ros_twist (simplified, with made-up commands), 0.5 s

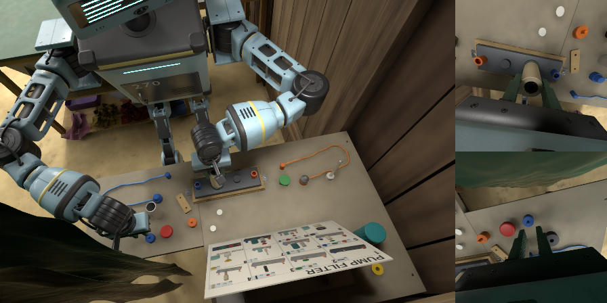R 573 -134 87, 1 0 -100, 2 -100 0, 21. L 436 126 121, 1 1 -100, -3 -100 -1, 40. Base. Camera 786 148 889, -48 4 -87, 18 98 -6

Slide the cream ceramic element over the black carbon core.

right_twist: {linear: {x: 0.000, y: 0.000, z: 0.000}, angular: {x: 0.00, y: 0.00, z: 0.00}}
right_gripper: {position: 0.021}
left_twist: {linear: {x: 0.001, y: 0.001, z: -0.002}, angular: {x: 0.00, y: 0.00, z: 0.00}}
left_gripper: {position: 0.051}
cmd_vel: {linear: {x: 0.000, y: 0.000}, angular: {z: 0.000}}
